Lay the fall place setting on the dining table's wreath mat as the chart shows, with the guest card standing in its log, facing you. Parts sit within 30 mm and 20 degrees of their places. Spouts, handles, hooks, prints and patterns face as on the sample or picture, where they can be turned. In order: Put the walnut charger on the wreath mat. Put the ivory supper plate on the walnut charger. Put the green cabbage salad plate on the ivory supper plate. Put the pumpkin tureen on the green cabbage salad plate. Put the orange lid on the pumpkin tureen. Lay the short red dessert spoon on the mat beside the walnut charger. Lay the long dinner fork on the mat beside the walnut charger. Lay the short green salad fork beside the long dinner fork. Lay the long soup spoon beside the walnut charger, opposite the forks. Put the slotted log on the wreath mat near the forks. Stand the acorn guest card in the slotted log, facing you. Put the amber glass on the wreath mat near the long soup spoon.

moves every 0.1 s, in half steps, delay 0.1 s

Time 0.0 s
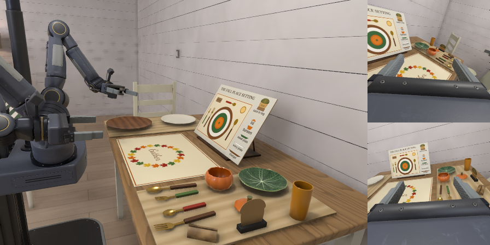C516 R441561422588507547546510412110e345501425 L437557544582507443445482419110e345488576

hold
R500494500 L500496500
R500484500e500484500 L500484500e500484500
R500468500e499468497 L500468500e502466501
R500456500e500456500 L500454500e500456500
R499444502e500450511 L500444500e486454496
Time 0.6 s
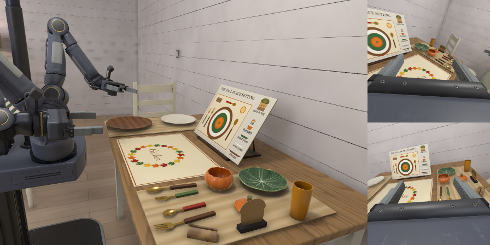C516 R441556422588507547546510412110e345498425 L437553544582507443445482419110e345485576

R497446501e500452511 L499446502e486456496
R498452499e500456504 L497452501e496456500
R500456500e501458498 L500458500e500458500
R502458501e499458497 L500458500e502458501
R500460500e499458497 L500460500e504458500
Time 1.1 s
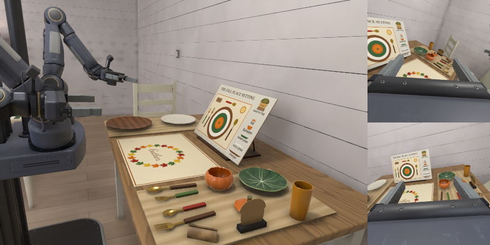C516 R441543422588507547546510412110e345485427 L437540544582507443445482419110e343474575

R500460500e499458497 L500460500e504458500
R500458500e501458498 L500458500e502458501
R499466502e500460491 L499464502e510458502
R499478502e499472487 L499478502e515466505
Re500488491
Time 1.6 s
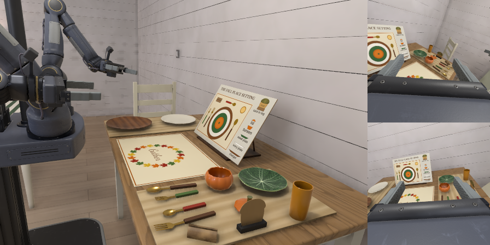C516 R441534422588507547546510412110e345475426 L437530544582507443445482419110e344463575

hold
hold
R498498499
hold
B501496499
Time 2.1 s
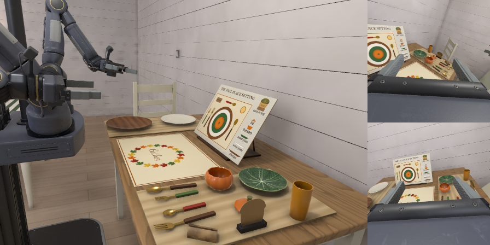C516 R441534422588507547546510412110e345473425 L437530544582507443445482419110e345461576

B504484497
B508468494
B512455492
L507500490 B513450491
B513453491
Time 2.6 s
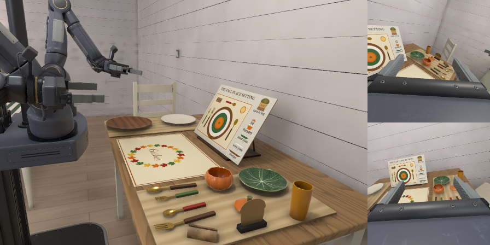C516 R449534408589507545544510411110e351473416 L447530531581507441443482420110e354461567

B510462492
B506477495
hold
hold
hold
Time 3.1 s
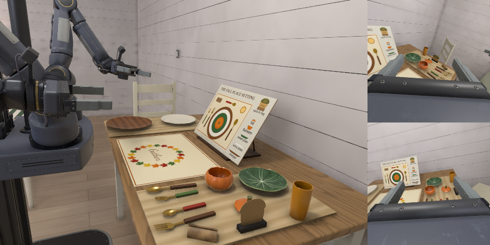C516 R456534396590507544543510410110e360473403 L456530518580508440442482421110e366461553

hold
hold
hold
hold
hold
L489504511504498500460
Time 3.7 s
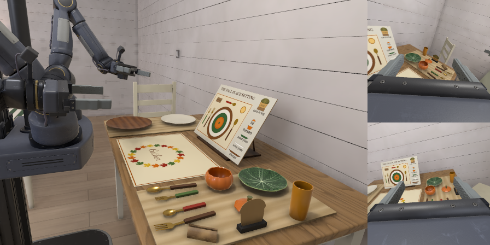C516 R456533396590507543543510410110e360473403 L456530519580507440442482421110e366461553

L475508525513496499460
L455516545522494498460
L437526561530492499460
L427536572535492499460
L423542575537490497460
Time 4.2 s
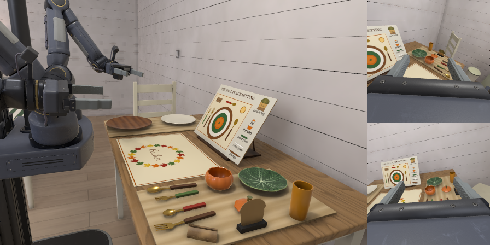C516 R456533396590507544543510410110e360473403 L448533527582515445445494417078e355461551

L425546578539490498468
L425546578539490500500
L426548579539490500500
L426552581541490499500
L428552579541490499500
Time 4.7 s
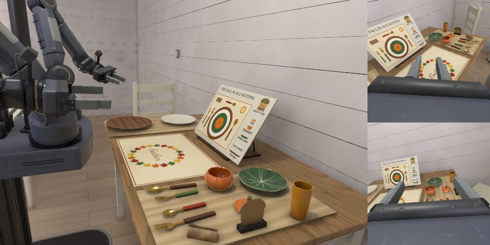C516 R456533396590507544543510410110e360473403 L428545547587530460453524415032e345461545

L428554581541490499500
L430556580539490498500
L431560583539490498500
L431562583539490498500
L435562580539490500500
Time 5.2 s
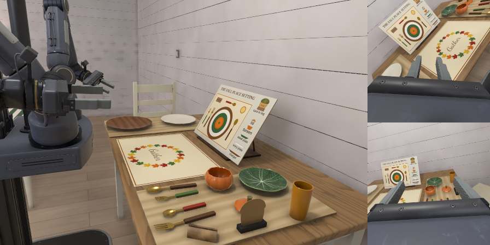C516 R456533396590507544543510410110e360473403 L409558567590538481461553425032e359462555

L435568580541488499500
L440568577541488499500
L442570576539490498500
L446574573539490498500
L451580571539490498500
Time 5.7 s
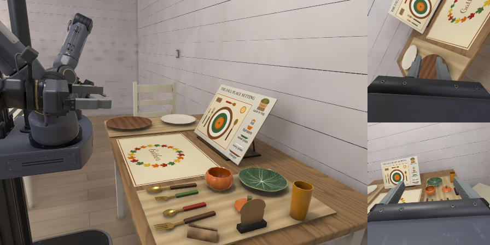C516 R456533396590507544543510410110e360473403 L393575587592540503468577445032e372481585

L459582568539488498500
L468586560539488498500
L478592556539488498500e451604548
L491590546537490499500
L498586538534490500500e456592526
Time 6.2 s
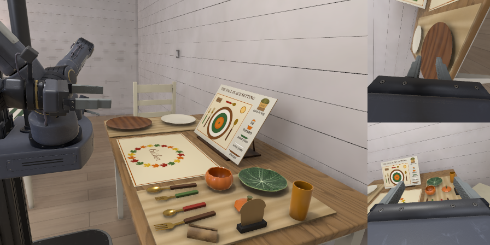C516 R456533396590507544543510410110e360473403 L383598604591532525475593472032e363510603

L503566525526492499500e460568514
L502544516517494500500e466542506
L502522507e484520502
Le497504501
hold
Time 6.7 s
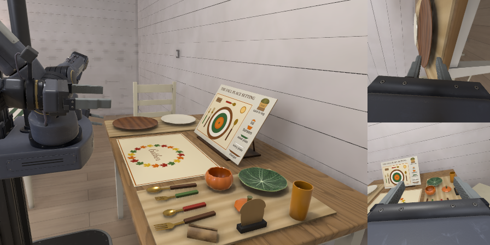C516 R456533396590507544543509410110e360473403 L383613611590526536476597490032e354526607

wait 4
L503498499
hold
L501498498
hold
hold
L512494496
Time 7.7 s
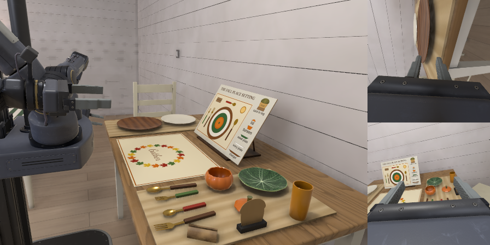C516 R456533396590507543543510410110e360473403 L383613611590526536476597490032e355525607

L526488493502498501500
L551490490502496501500
L571496489500494500500
L574504492500494500500
L563512497500494500500
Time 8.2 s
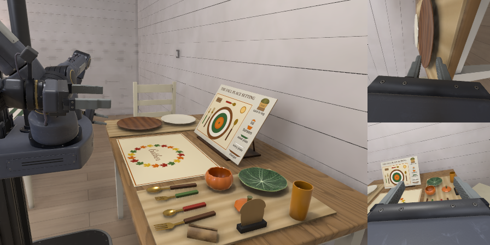C516 R456533396590507543543510410110e360473403 L393611609589526538476597490032e359523607

L550516504
L541518512
L531512514
L528506511
L524502509
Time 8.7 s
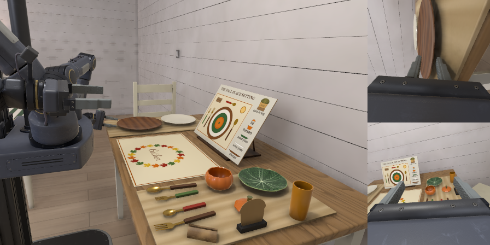C516 R456533396590507544543510410110e360473403 L405615611588526541477597489032e366526608

L522502511
L515500506
hold
hold
L498498499500500500468
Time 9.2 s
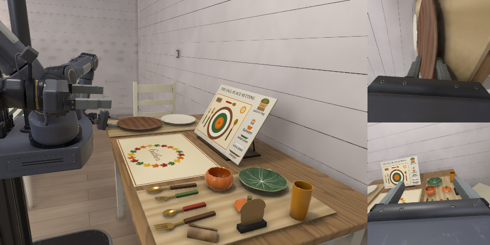C516 R456533396590507543543510410110e360473403 L410616613588526540477597489032e368525608

hold
hold
hold
hold
hold
hold
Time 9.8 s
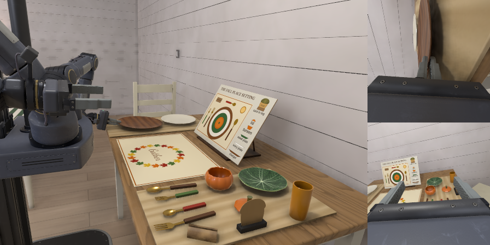C516 R456533396590507543543510410110e360473403 L410616613588526540476596489005e368525608

hold
hold
L500488500501500496500
L500474500502500494500
L503460499505500491500
L501454498507500488500
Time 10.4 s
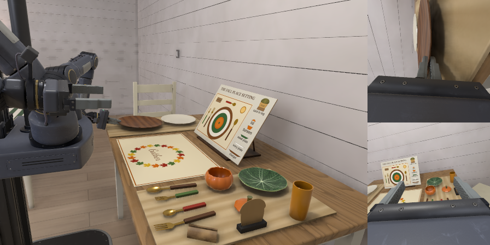C516 R456533396590507543543509410110e360473403 L409614613588526540476596489005e368523607

L501456498507500488500
L500466500504500491500
L501480498503500493500
L501490498e504502501
hold
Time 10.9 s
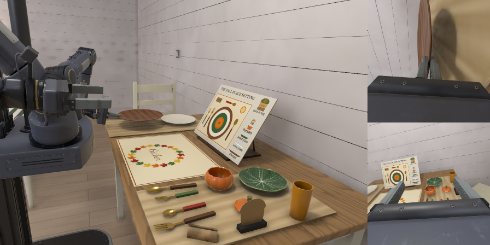C516 R456533396590507543543510410110e360473403 L410605613589520541482598491005e366518606

hold
L505486487504506495500
L513476473504512495500
L524470445501522496500
L535472421501528496500
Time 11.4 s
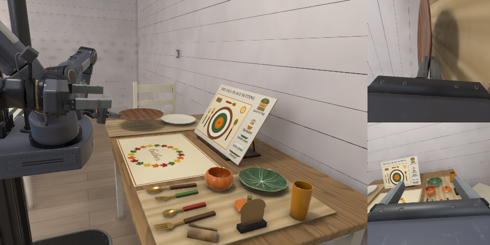C516 R456533396590507543543509410110e360473403 L411603610591519537482598493005e368517606

L543478401503534497500
L550482395503538497500
L551486396501540498500
L557490398501540498500
L561494404501538498500
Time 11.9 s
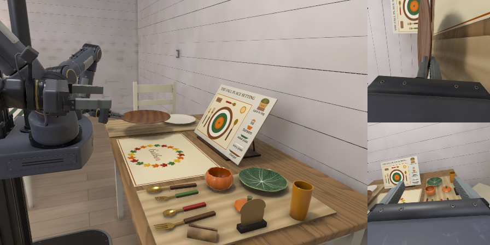C516 R456533396590507543543510410110e360473403 L422599586598521507479598500005e376513604

L569498407500538496500
L570500409500536496500
L570504407501536498500
L565506399501534498500e574510480
L556510395500532496500
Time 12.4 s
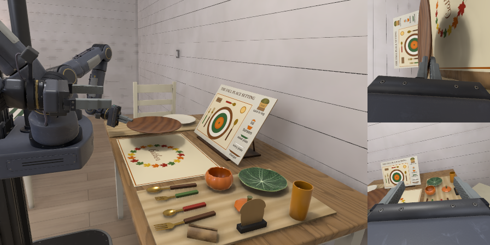C516 R456533396590507543543510410110e360473403 L439599562594522474479597507005e391512600

L542518392497532497500
L529526398499532497500
L515534424501526498500
L504538450500518500500
L500538478501508503500
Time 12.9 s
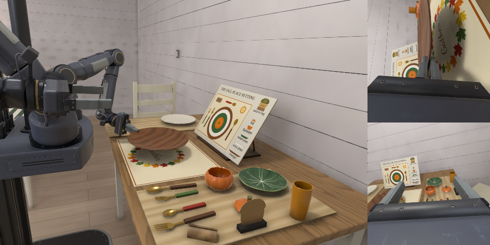C516 R456533396590507543543510410110e360473403 L449606536583524449481597514005e408519595

L499538491504504506500
L498534499506500507500
L497528501503500510535
L498516499
L498508499
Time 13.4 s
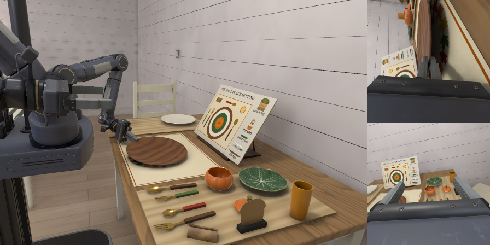C516 R456533396590507543543510410110e360473403 L449615533579532447474595519005e413524593

hold
hold
hold
hold
hold
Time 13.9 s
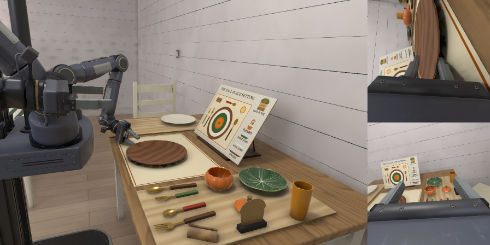C516 R456533396590507543543510410110e360473403 L449616533578532447473595518040e413525593

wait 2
L492500505503500503500
L485498511505500508500
L476494517
L473488520502500505510
L476476529502498501500
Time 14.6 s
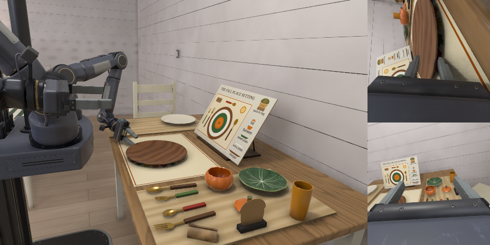C516 R456533396590507543543510410110e360473403 L446616536577537448470593521040e412522593

L483462543500494500500
L494456571499482497500
L503456596500472496500
L507464614500466496500e455458506
L509474620500466496500e462470504
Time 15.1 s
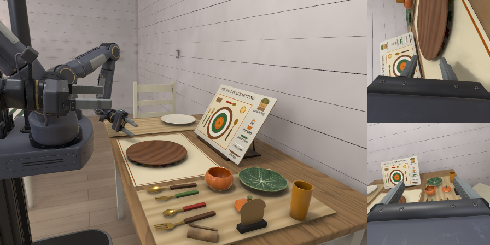C516 R456533396590507544543510410110e360473403 L444606553584536459468593516050e402511595

L513482625500464496500e466480506
L520488624500464496500
L525492619500466496500
L528494622500466494500
L529498623501466496500
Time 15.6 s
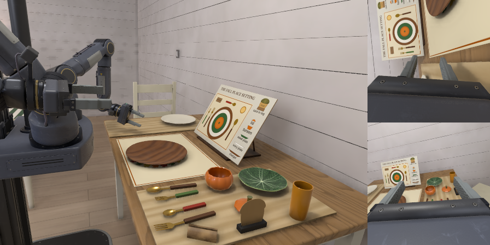C516 R456533396590507544543510410110e360473403 L448603585594532487468595506050e394505596

L531502624501464496500
L531504619500466496500
L532506617500466496500
L535510614500466496500
L537516613500466496500
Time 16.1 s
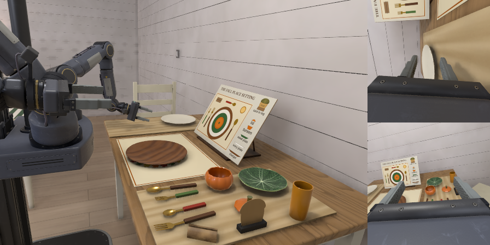C516 R456533396590507544543510410110e360473403 L457603617595529515472596496050e393509598

L540524608501466498500
L541528593501468498500
L535526565501476498500
L525522540501484498500
L511512515500492500500
